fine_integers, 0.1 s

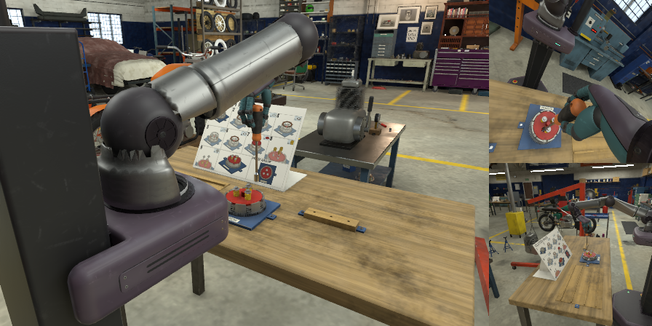R 540 153 265, -10 -7 -99, -96 26 8, 24, tips 15 26 124, 24 66 126, 6 65 125, -10 43 56, -22 41 51. Base. Camera -222 -419 489, 73 59 -34, 63 -78 0
53985,15260,26506,18367,-23940,-48,2436,1549,2637,12403,2414,6634,12562,588,6514,12492,-1026,4348,5596,-2213,4145,5124,0,0,0

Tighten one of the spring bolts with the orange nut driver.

53306,16782,26030,19686,-22850,58,958,1748,4335,11909,2254,5533,12268,571,5816,12260,-1042,4331,5602,-2164,4141,5177,4,3,0
